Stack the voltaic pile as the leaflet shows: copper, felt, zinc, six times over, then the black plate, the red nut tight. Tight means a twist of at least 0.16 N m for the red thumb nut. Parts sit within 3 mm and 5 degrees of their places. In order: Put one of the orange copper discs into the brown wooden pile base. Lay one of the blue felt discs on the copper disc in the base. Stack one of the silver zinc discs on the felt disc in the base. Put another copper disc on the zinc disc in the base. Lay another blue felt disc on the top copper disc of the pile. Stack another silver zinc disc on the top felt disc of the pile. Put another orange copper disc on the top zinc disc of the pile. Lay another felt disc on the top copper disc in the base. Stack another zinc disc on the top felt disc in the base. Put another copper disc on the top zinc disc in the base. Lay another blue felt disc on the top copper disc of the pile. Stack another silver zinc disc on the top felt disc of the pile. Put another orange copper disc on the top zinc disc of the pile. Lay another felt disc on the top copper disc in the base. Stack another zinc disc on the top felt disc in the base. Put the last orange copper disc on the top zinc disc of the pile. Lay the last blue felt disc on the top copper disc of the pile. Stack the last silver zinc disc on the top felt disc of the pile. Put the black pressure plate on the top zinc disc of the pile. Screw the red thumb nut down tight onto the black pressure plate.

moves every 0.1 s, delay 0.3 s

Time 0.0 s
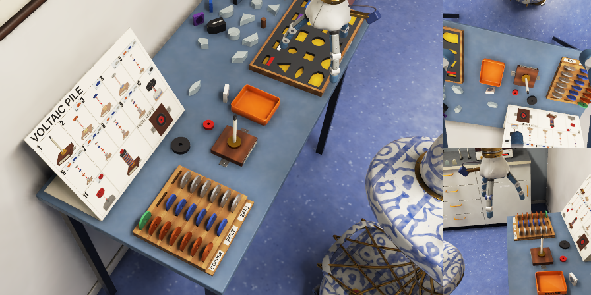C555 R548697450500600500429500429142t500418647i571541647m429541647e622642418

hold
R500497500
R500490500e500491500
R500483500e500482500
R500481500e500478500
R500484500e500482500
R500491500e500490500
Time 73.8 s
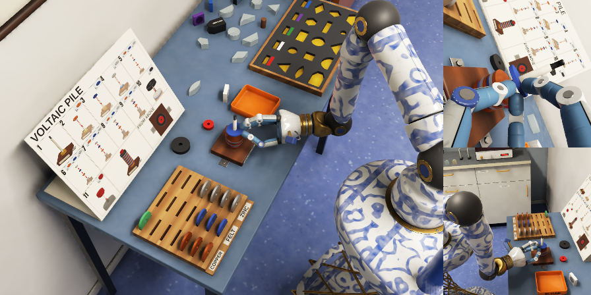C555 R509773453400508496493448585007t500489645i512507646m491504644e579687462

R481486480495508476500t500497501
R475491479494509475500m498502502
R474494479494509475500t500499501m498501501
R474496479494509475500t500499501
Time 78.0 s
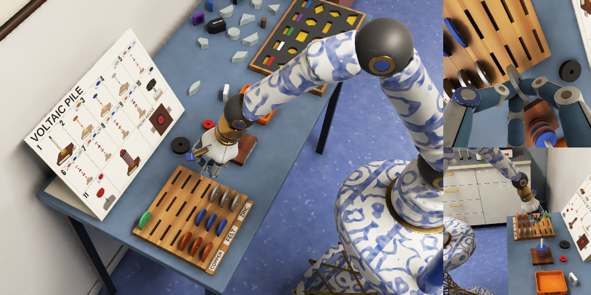C555 R485763419465593509490486599001t500492645i511505646m495502645e563647401

R521495525507492524500
R524497523505491524500e506510535
R525498522505490524500e501517541
R525499521505490525500e500526550
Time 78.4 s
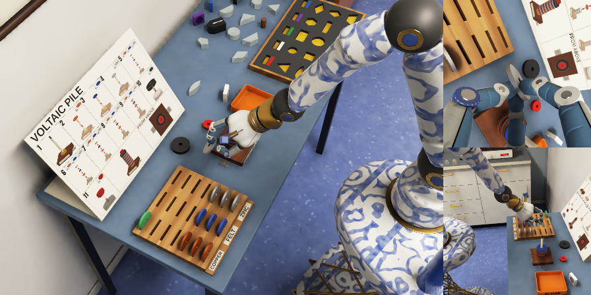C555 R491756431433573514488471595001t500492645i511505646m495502645e575642411

R525500522504491525500
R522502525504491525500
R517505526504491524500
R508508523502493518500
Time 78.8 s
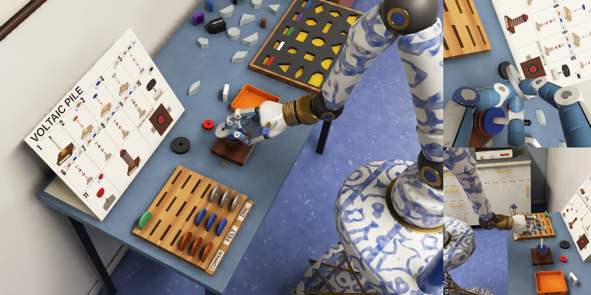C555 R501754440410543508488459590001t500492645i511505646m495502645e577649428

R500509517501495511500
R498506509
hold
hold
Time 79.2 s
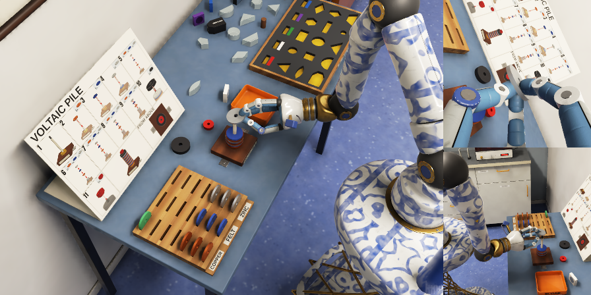C555 R508754451401512497492451587001t500492645i511505646m495501645e579666450

hold
R499505500500500501500
R499509500
R500513501
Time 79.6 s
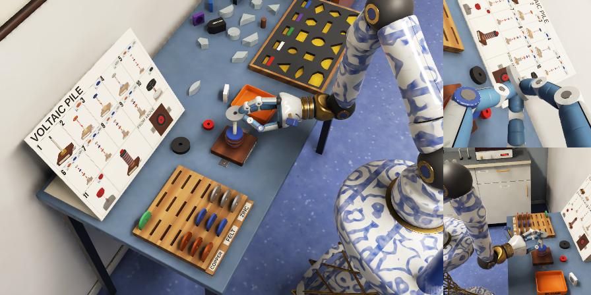C555 R507756453400508495492451587001t500492645i511505646m495501645e579670453

R501517500
R500522500
R500524500
R500522500
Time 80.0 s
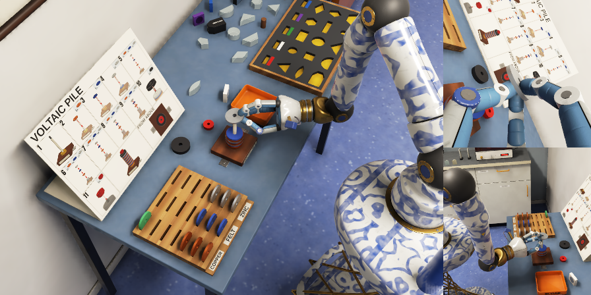C555 R507760453400507495493451587001t500492645i511505646m495501645e578676456

R500518500
R500510500
R500503500500500499500
hold
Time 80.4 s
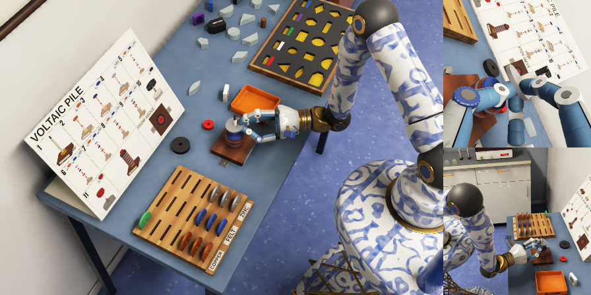C555 R507769453400506495493451587001t500492645i511505646m495501645e576684459

hold
R501500500t500506497i490495495m509496495
Rt500501500i499500500m501500500
R501500500t500499500i501500500m499500500
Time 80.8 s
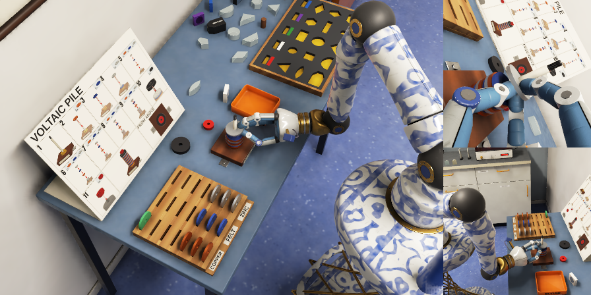C555 R507772453400507495492450587001t500492645i511505646m495501645e576686460

R502499500t500498500i501501500m499501500
R506499500t500498499i501501499m498501499
R510497499500500499500t500498499i501501499
R509489494499501495500i501501499
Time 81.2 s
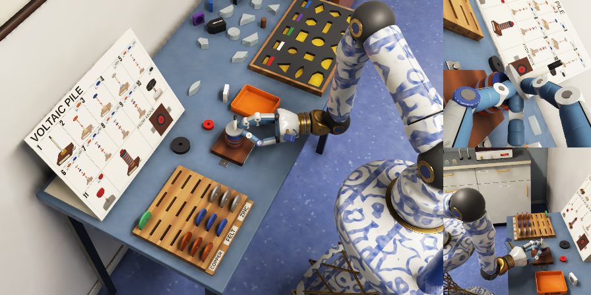C555 R507772453400507495492451587004t500491645i512506647m493502646e576687460

R504482487497502490500i501500500m499501500
R490482477495503485500i499499500e490451466
R476486468494503481500t500501500m509500497
R464491463494503478500m514499495
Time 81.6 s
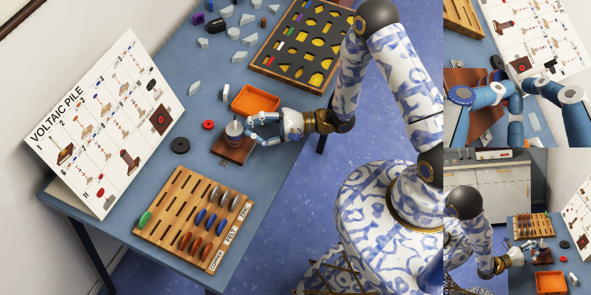C555 R511770452401511496491451587010t500488645i513507646m489502646e577682459

R459495463494504476500m514505496
R462497463494505475500t500498502i500501501m500504500
R463498462494506475500t500497502m496505502
R466498459495506475500
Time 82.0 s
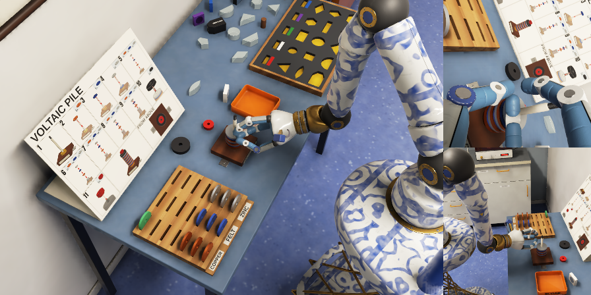C555 R502766440407537499484462591009t500488644i513506646m489502646e572661441

R471498455496506474500t500498500i501501500m496502501
R476498451496506474500
R480498448496507475500t500499500
R483499445496507475500e478505448
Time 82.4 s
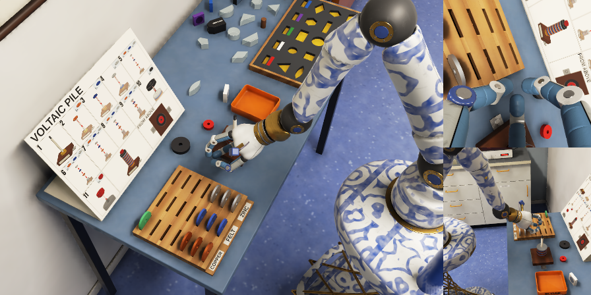C555 R487766423427568501480477595012t500486646i513507647m489507646e567649419

R485500444497507475500e476513457
R486504449498508476500
R486509453498508478500
R488517463497507480500
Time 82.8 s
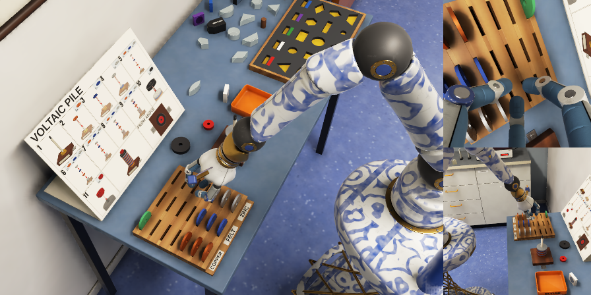C555 R478766399458591501483491598015t500485646i514508646m486507646e559649396

R490523474497506483500
R494521487499503490500
R498516496500501497500
R501508500
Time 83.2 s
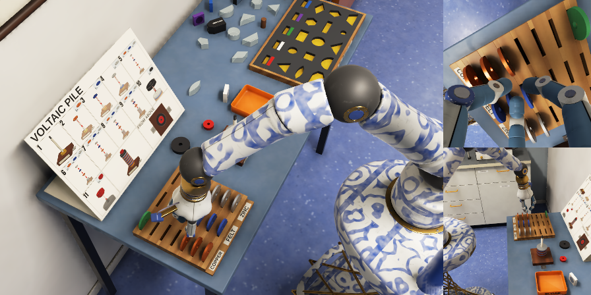C555 R474770379491600501493498600015t500485646i514508647m486508646e546661384

R500503501499500500500
hold
hold
R501504500t500502500i498499500m502499500
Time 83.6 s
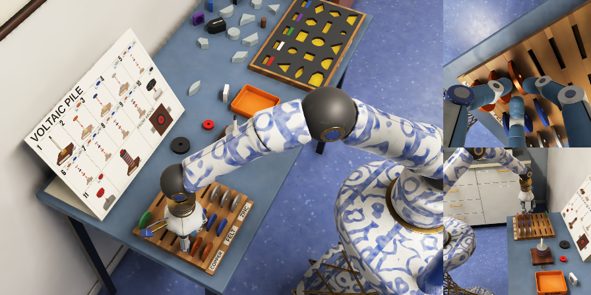C555 R473777375500600500496500600015t500485646i514508647m486508646e540669382

R501508500t500504500i496497500m504498500
R500506500t500504500
Rt500504500i496497500m504498500
Rt500504500i500500499m504498500
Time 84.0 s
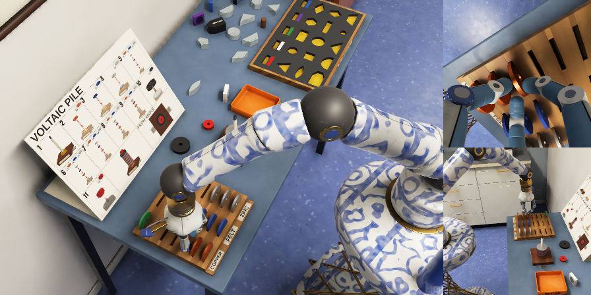C555 R473778375500600500496500600014t500485646i513508647m487507646e539670383

Rt500505500i500500499m500501500
Rt500505500m499501500
Rt500501499i498499499m501500499
Rt500505497i490494495m509495496
